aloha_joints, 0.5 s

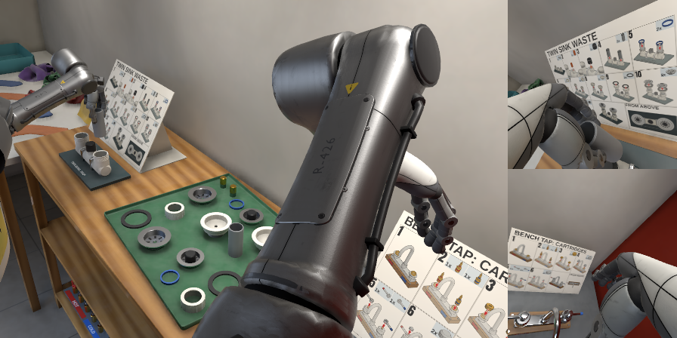R joints 88 54 -48 89 -111 94 -131, 668 -140 489, 0 0 -100, 100 0 0, 104, tips 9 -10 133, 25 112 135, 7 113 135, -11 113 131. L joints -35 48 55 101 35 -82 43, 146 869 196, 1 -1 -100, -20 -98 1, 33, tips 15 -26 134, 26 -74 135, 7 -76 135, -11 -47 60. Torso joints 849. Base. Camera 432 -558 843, 14 85 -51, 99 -14 5
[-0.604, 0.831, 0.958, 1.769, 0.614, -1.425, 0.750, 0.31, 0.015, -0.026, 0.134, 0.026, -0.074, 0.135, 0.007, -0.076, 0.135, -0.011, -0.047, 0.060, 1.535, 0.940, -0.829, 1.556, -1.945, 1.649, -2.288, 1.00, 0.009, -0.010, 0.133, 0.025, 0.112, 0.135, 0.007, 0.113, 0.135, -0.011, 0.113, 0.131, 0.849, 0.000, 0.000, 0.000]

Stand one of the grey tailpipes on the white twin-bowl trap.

[-0.616, 0.871, 1.024, 1.512, 0.611, -1.322, 0.691, 0.17, 0.016, -0.040, 0.131, 0.025, -0.067, 0.134, 0.006, -0.070, 0.134, -0.011, -0.046, 0.060, 1.535, 0.940, -0.829, 1.555, -1.945, 1.649, -2.290, 1.00, 0.009, -0.010, 0.133, 0.025, 0.112, 0.135, 0.007, 0.113, 0.135, -0.011, 0.113, 0.131, 0.849, 0.000, 0.000, 0.000]
